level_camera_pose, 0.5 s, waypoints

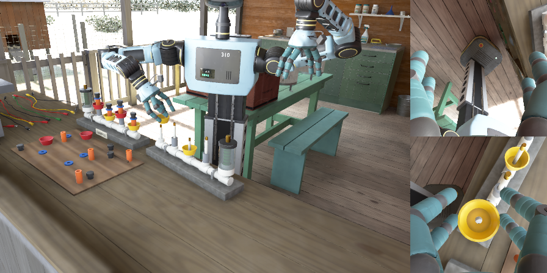R -142 406 1135, 63 75 -18, -28 1 -96, 49, tips 18 -33 131, 19 32 131, -19 33 131, -19 -33 131. L 311 210 1018, 0 100 0, -93 0 -38, 112, tips 19 66 131, 19 -66 131, -19 -66 131, -19 66 131. Base. Camera 1465, 1 40 92, 100 -3 0
R465601534563575482472501404049t500500500i500500500m500500500r500500500 L578553504500600500407500462112t500500500i500500500m500500500r500500500 B500500500

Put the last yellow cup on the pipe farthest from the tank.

R462606534563576482472501404049t500500501m500497500r500503500
